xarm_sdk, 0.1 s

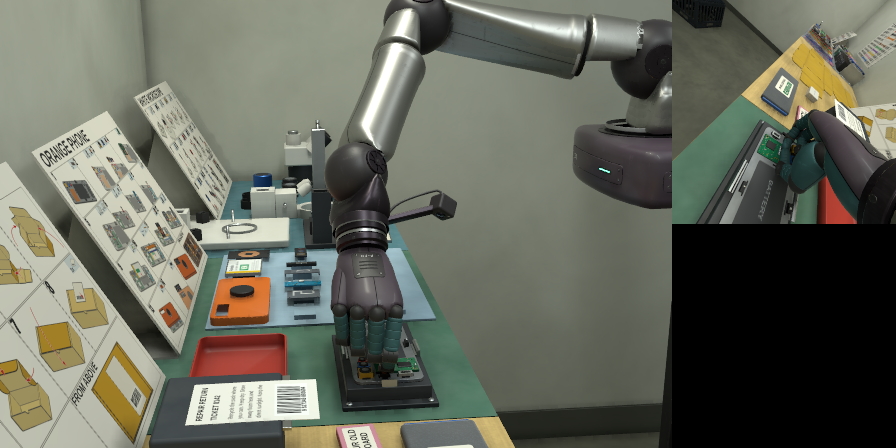R 500 349 24, 0 7 -100, -2 100 7, 0, tips 17 39 104, 20 50 105, 7 44 64, -10 40 58, -21 40 52. Base. Camera 589 1148 406, -5 -97 -25, -100 6 -2
arm.set_servo_cartesian([500.4, 348.9, 24.3, 176.3, 0.3, -178.9])
arm.set_gripper_position(0)
arm.move_thumb(17.3, 39.5, 103.8)
arm.move_index(19.7, 50.3, 104.9)
arm.move_middle(6.9, 43.7, 64.1)
arm.move_ring(-9.7, 40.3, 57.6)
arm.move_little(-21.4, 40.5, 52.0)
base.move(0.0, 0.0, 0.0)

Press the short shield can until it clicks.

arm.set_servo_cartesian([499.2, 347.5, 16.9, 176.6, 0.0, -178.7])
arm.move_thumb(18.2, 45.2, 103.2)
arm.move_index(20.1, 45.8, 104.6)
arm.move_middle(6.9, 44.7, 63.5)
arm.move_ring(-9.9, 40.4, 57.5)
arm.move_little(-21.0, 40.6, 51.5)
base.move(0.1, 0.1, 0.0)
